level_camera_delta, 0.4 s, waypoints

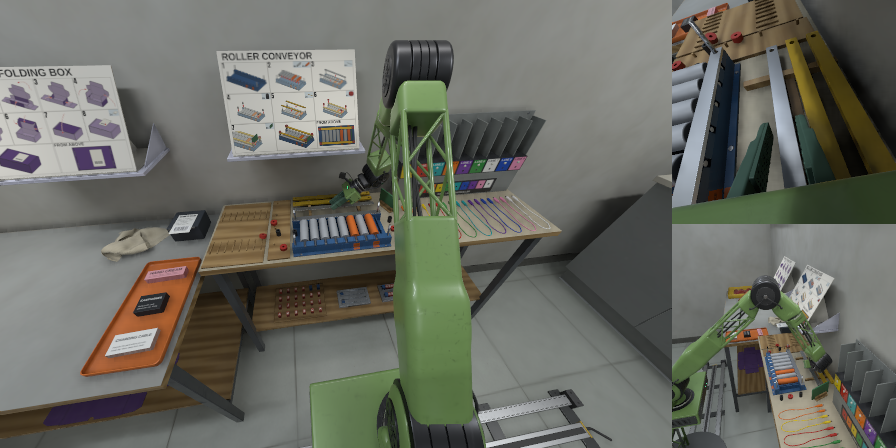R -23 610 813, -78 62 -12, -14 0 99, 30. Base. Camera 627, 0 66 75, 100 0 0

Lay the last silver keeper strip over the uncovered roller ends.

R498502499 B500500500
